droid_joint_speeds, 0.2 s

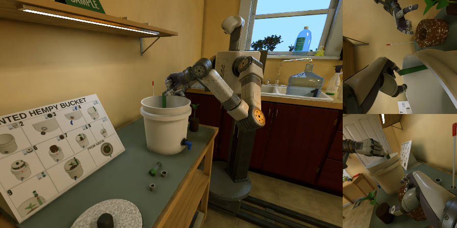R joints 42 35 -68 121 31 -29 88, 427 101 165, -18 87 -46, 95 28 16, 55, tips 15 -1 125, 15 94 125, 6 44 74, -10 40 66, -21 39 59. L joints 27 44 4 116 80 -78 -81, 555 278 270, 79 -5 -62, 5 100 -2, 18, tips 15 -23 124, 17 -69 125, 6 -43 74, -10 -41 65, -21 -39 59. Torso joints 704. Base. Camera 682 1088 456, -18 -92 -34, -98 19 1

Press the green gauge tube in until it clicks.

[-0.01, 0.00, 0.00, 0.00, -0.01, 0.00, 0.00, 0.43, 0.000, 0.000, 0.000, 0.000, 0.000, 0.000, 0.000, 0.000, 0.000, 0.000, 0.000, 0.000, 0.000, 0.000, 0.000, 0.17, 0.04, -0.03, 0.01, 0.05, -0.08, 0.12, 0.82, 0.000, 0.000, 0.000, 0.000, 0.000, 0.000, 0.000, 0.000, 0.000, 0.000, 0.000, 0.000, 0.000, 0.000, 0.000, 0.002, 0.000, 0.000, 0.00]
